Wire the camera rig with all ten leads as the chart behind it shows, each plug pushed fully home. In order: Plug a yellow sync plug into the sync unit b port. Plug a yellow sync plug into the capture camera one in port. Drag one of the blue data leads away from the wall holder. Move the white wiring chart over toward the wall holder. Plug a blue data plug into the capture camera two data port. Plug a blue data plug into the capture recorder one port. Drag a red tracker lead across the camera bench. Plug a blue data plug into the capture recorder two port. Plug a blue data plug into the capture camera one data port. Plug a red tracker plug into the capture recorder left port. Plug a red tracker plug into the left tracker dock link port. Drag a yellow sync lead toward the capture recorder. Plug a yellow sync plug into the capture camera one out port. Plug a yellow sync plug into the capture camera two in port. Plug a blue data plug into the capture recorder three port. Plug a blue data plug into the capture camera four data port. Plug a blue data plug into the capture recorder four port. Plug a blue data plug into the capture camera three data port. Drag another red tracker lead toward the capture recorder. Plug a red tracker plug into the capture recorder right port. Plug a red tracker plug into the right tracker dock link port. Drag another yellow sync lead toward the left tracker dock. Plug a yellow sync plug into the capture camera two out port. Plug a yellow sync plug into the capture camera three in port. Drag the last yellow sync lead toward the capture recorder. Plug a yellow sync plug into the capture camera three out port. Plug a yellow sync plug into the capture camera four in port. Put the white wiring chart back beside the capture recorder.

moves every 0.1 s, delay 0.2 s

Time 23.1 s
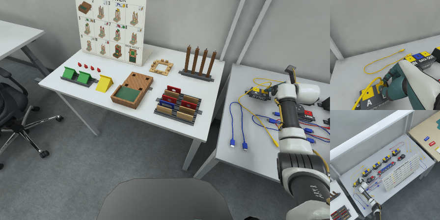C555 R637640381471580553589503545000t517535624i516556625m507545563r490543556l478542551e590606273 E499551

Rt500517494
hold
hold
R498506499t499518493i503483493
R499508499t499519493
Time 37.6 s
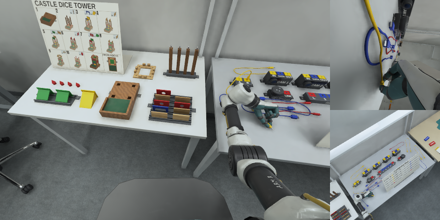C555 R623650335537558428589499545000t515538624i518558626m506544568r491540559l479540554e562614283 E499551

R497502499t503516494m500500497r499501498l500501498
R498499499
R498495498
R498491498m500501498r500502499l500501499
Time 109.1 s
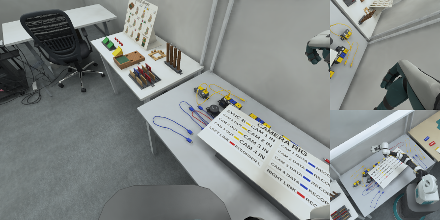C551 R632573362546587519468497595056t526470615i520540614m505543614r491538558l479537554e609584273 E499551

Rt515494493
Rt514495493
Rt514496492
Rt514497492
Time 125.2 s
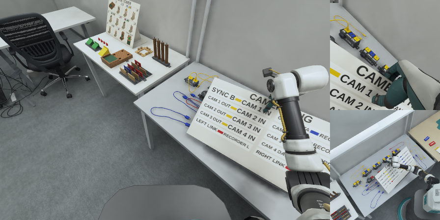C551 R615622353493599490560512579022t518507625i521543617m505543615r491538558l479537554e595607267 E499551

R493493491501500499500i499496497m500498497
R489489486502500498500i499496497m500497497
R487487482503500498500i500495497
R485486481i500495497m500499501
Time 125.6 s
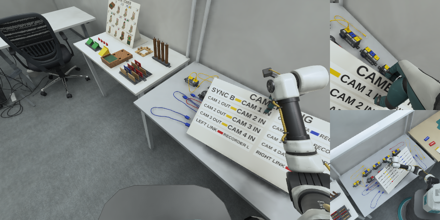C552 R614621352493599490560512579021t515507625i520541615m505543613r491538558l479537554e595608266 E499551

R485487480502500499500i499497497m500501502
R485488481502500499500i500499499
R485489481502500498500i500502502m500501501
R485490481502500498500i500503503
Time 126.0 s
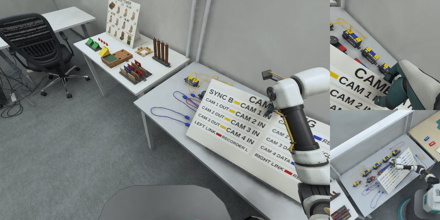C551 R609617345495600494560507580017t515507625i520536611m505542613r491538558l479537554e602606256 E499551

R484492480i500503502
R485493481502499499500
R487495484502499499500t500499500
R489496487502500499500t499497500
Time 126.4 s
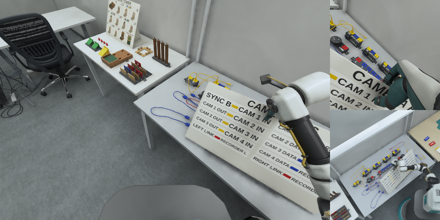C551 R604614338498600497560504580019t515506625i520539614m505542614r491538558l479537554e606602250 E499551

R489497489t499498501
R491497491t498501501
R492498493t498502501e524453491
R493499496t498501501e518457494
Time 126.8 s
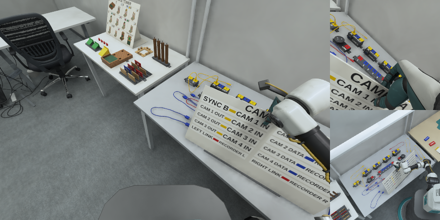C551 R600612332499600499560501580024t515502625i520539614m505542614r491538558l479537554e617588241 E499551

Rt499499500e509476498
Rt501500499
Rt502502499
Rt502503499
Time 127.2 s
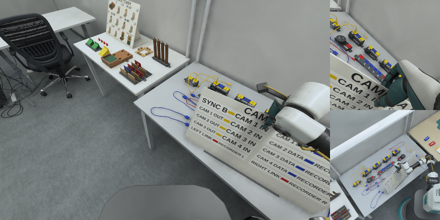C551 R598613330499600499560501580024t513502626i520539614m505542614r491538558l479537554e621577240 E499551

Rt501503499
hold
R497496502501500499500
R496491503503500498500t500500501
R495485505505500496500t500502501e506478501
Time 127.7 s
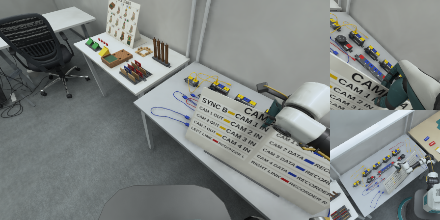C551 R598612330499600499560502580020t515506624i520539614m505542614r491538558l479537554e621577239 E499551

R495481507507500494500t500500501
R494477510508500493500
R493474512510500493500t500498500
R493472513510500493500t500500499
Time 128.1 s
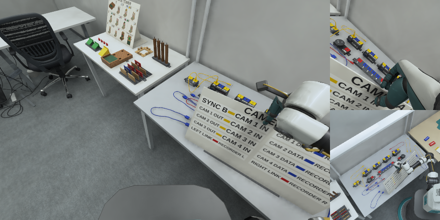C551 R597607332505600506560492580020t515506625i520539614m505542614r491538558l479537554e625563241 E499551

R493473512510500493500t500498499
R494476512508500494500
R495478511t500501500
R496483508t500503500
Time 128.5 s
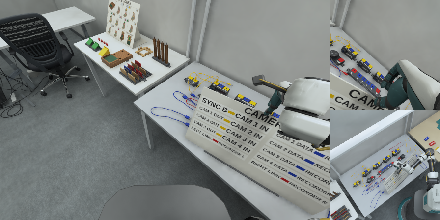C551 R596597337514597519559476578022t515504624i520539614m505542614r491538558l479537554e625546246 E499551

hold
hold
hold
hold
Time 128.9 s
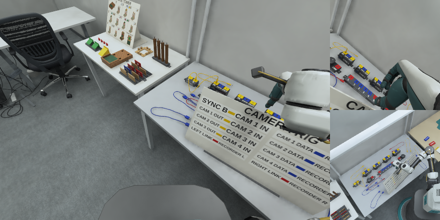C551 R595592339516596521558474577020t515506624i520539614m505542614r491538558l479537554e625539247 E499551

R498498501
Rt500507500i500537511m499536511r499501534l501499526
Rt500495500i500546512m499544511r496542562l498516550
Rt500482499i500543509m499545507r494564556l493555548
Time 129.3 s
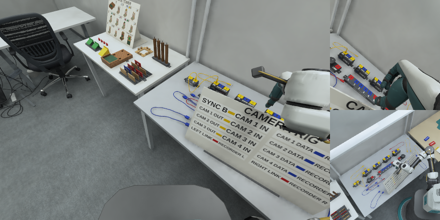C551 R595592339516596521558474577021t515507624i519541615m505544615r491537560l479537556e624539248 E499551

Rt500479498i502532500m500530500r498559525l491563522
Rm500521499r501531502l495544498
Rt500495499i502510498r502514498l499519493
Ri501504499m500505500l501508496
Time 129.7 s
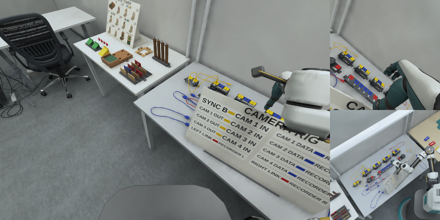C551 R595592339516596521558474577092t515491623i520597626m504598625r486597623l472592608e624539248 E499551

Ri500503499l500505497
hold
hold
B500503496
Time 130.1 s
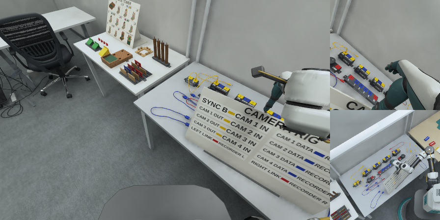C551 R595592339516596521558474577096t515488623i521605624m504606625r488607621l472603603e624539248 E499551

B501513485
B503526470
B505538455
B506548443
B508557433
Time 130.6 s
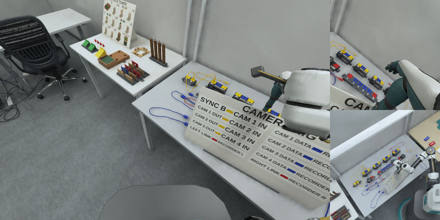C551 R594592339515597521558474577096t515488623i521605624m504606625r488607621l472603603e621538248 E499551

B509563427
B510564424
R500501504500500500500 B509563425
B509559429
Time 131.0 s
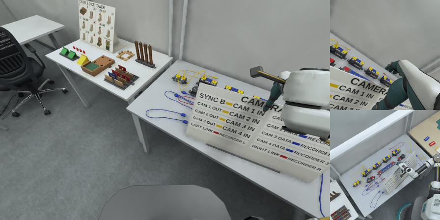C551 R595591339516596521558473577096t515488623i521605624m504606625r488607621l472603603e621538245 E499551

B508553436
B507545446
B504534460
B502521475
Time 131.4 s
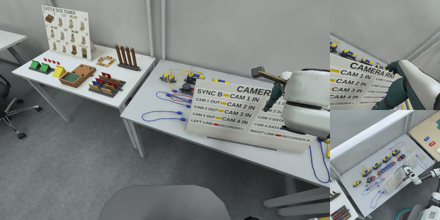C551 R596592340516596521558473577096t515488623i521605624m504606625r488607621l472603603e625540248 E499551

B500508489
hold
hold
hold
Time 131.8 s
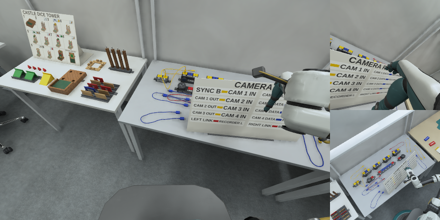C551 R596592340516596521558473577096t515488623i521605624m504606625r488607621l472603603e627540247 E499551

hold
hold
hold
hold
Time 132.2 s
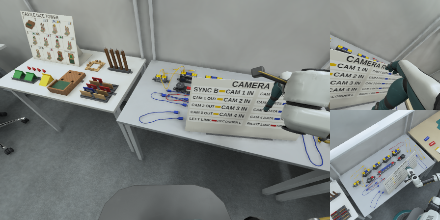C551 R595592339516596521558474577096t515488623i521605624m504606625r488607621l472603603e624538248 E499551

hold
hold
R499498500
hold
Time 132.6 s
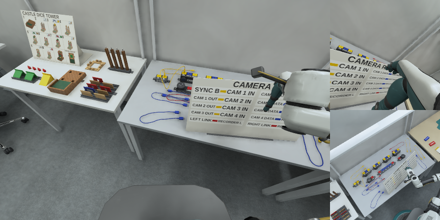C551 R595592339516596521558474577096t515488623i521605624m504606625r488607621l472603603e624539248 E499551

R497499500
hold
R498499501
hold
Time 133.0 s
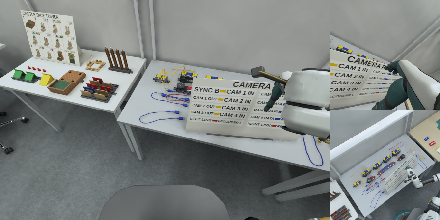C551 R595592339516596521558473577096t515488623i521605624m504606625r488607621l472603603e624539248 E499551

hold
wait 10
R505500507500499504500t500504501i500497501m500497500r500497500l500498501
R511500514500497509500t500518501i500484501m500487500r500487500l500490505
R515500518502495512500t500517501r500487500l500490505
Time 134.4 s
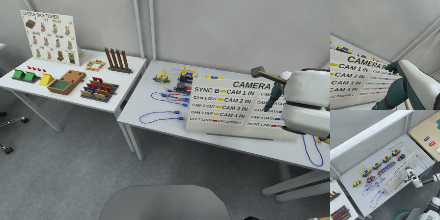C551 R595592339516596521558474577096t515488623i521605624m504606625r488607621l472603603e625540247 E499551

R515498519503495512500t500513500i500488500m500488500r500488500l500489504
R513498520503494510500t500513500i500488500m500488500r500487500l501489502e487589501
R509497523502492507500t500507500i500488500m500488500r500487500l500487501e477588515
R505498526502490504500t500507500i500495500m500488500r500489500l500496500
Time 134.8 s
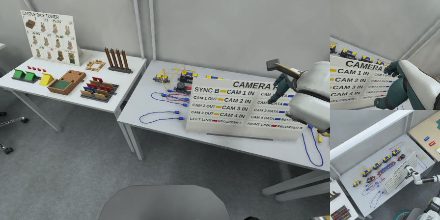C551 R601592346500597524557481580068t515507624i521587625m504591625r488591621l472589609e624565243 E499551

R504497529500490501500t500504500i500496500m500495500r500495500l500497500
R504497530498490499500m500495500r500497500
R503497532494488497500i500498500m500499500
R503496535491485495500t501513498i500493499m500495499
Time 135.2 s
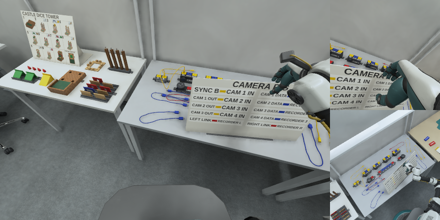C551 R604592354492597525549482585049t515515624i521579625m504579625r488578621l472581610e615588252 E499551

R501497537487483494500t501505500i500497500m500499500
R499501536485482493500t500498500i500501500
R497507529485484493500
R497511521488487494500
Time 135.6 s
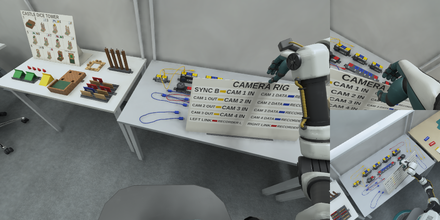C551 R606591368493599509529493596037t515523624i521573625m504575625r488577621l473580610e592597284 E499551

R498509512492491496500
R500504505496496497500
hold
hold
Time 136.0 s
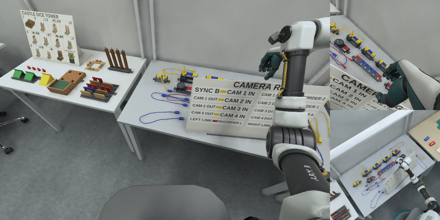C552 R605595375498600493512507599044t515517624i521576625m504576625r488577621l473580610e584593295 E499551

R499498499500500500500
R498499499
R498500498
R498507496
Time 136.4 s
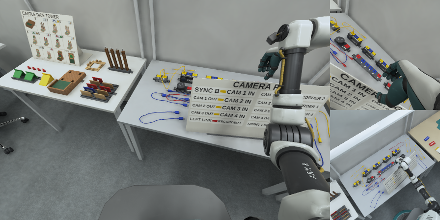C551 R606595376499600492513508599044t515517624i521576625m504576625r488577621l473580610e583593295 E499551

R499515493
R499522491
R499523490
R498523490
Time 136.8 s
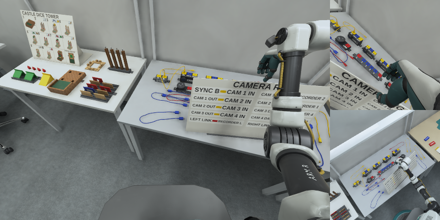C552 R605600374499600492513508599044t515517624i521576625m504576625r488577621l473580610e584596292 E499551

R498523491
R497523491
R498521492
R498514494
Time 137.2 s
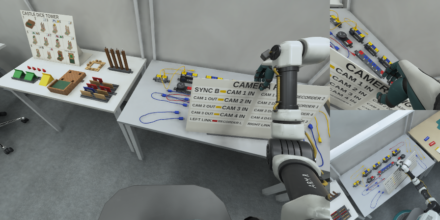C551 R605608371499600492513508599044t515517624i521576625m504576625r488577621l473580610e586601287 E499551

hold
hold
hold
R499498499t500511500i500489500m500488500r499488500l500490500
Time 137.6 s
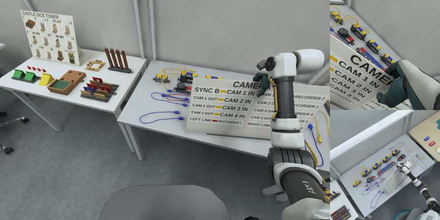C551 R605614370499600492513508599044t515517624i521576625m504576625r488577621l473580610e586604282 E499551

hold
Rt500511500i500488500m500488500r500488500l500490499
Rt500504500i500495500m500495500r500495500
Ri500497500r500497500l500495500
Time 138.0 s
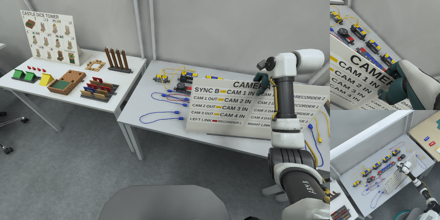C551 R605614370499600492513508599022t515528624i521565625m504564625r487565621l472569609e587604282 E499551

Rt500502500m500499500
Rt500499500
Rt501508498i500495499m500497499
Rt500502500i501500500m499500500
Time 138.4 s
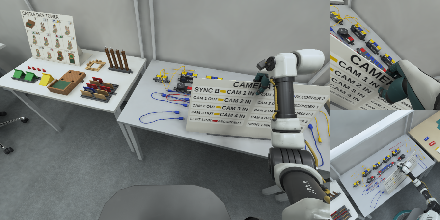C551 R605614370499600492513508599017t515530624i521562625m504562625r487562621l472565609e587604282 E499551

Rt501510498i500495499m500498499
Rt502518494i500491497m500495498r500494500l500494500
Rt500499501i500502501m500501501r501500500l500499500
Rt499492502m500503501r500501500l500501500
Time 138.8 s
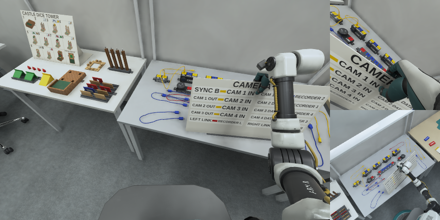C551 R605614370499600492513508599003t516539622i521555624m504558624r487561622l472563609e587604282 E499551

Rt499489503i500506501
Rt499494502i500502500
hold
Rt500501500
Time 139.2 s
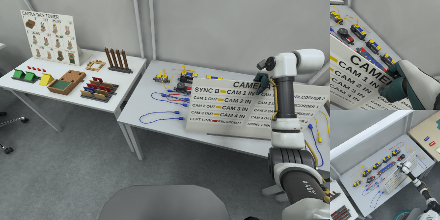C551 R605614370499600492513508599018t515529625i521562625m504561625r487562622l472564609e587604282 E499551

Rt500503499
hold
Rt501511499i500493500m500493500r500493500l500506500
Rt501512499i500486495m500489497
Rt503521495i499486494
Rt504525491i499491495
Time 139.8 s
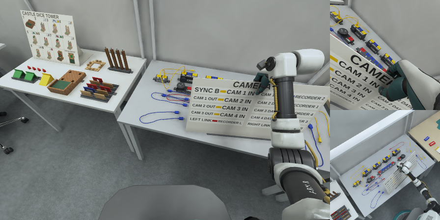C551 R605614370499600492513508599003t515537625i521554624m504555624r487557622l472568609e587604282 E499551

Rt504529488i499487493m501494496
Rt505530486m501490494
Rt504529486m501487492r501498499
Rt504529485r501497499
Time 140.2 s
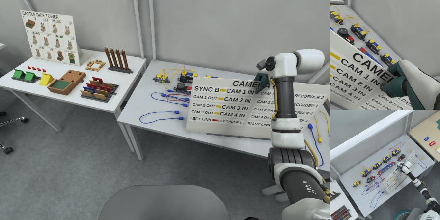C551 R605614370499600492512508599000t516541624i522554623m504554624r487556622l472570609e586604282 E499551

Rm501487492r501496498
Rt504529484
hold
hold
hold
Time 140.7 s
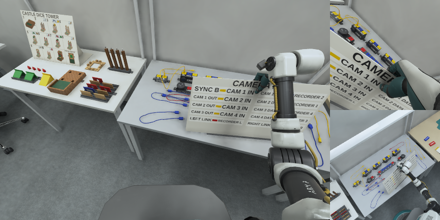C551 R605615370499600492512508599000t515541624i522553623m501554623r488555621l472570609e586604282 E499551

R498495491503496500500
R497492482505492499500
R497490471506488499500
R497488465507486500500
R497490464507485500500
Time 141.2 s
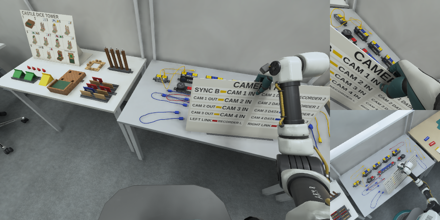C552 R604613364500600497503503600000t516541624i522554623m502553623r488554621l472570609e594604273 E499551

R496492467506486501500t498507498m502496499r499504502
R495493477504490501500t498510496m502494498r499503502
R496494489t497513496m502494498
R497493498t497518493m502494497
